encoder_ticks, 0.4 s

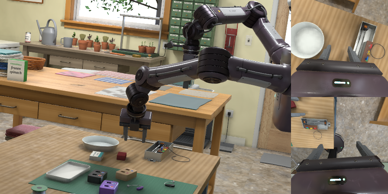R joints -38 146 54 103 -79 40 150, 470 -188 1148, 0 0 -100, 0 -100 0, 110. L joints 99 19 -117 67 -42 32 66, 623 17 951, 5 -50 -86, -100 -10 0, 55. Torso joints 749. Camera 332 1728 1420, 15 -97 -18, -98 -17 10
1617,3711,2667,3221,1151,2498,3751,110,3170,2269,716,2812,1575,2410,2802,55,749

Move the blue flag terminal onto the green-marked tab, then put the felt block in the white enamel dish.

1617,3711,2667,3221,1151,2498,3751,110,3170,2293,698,2783,1571,2446,2759,55,749
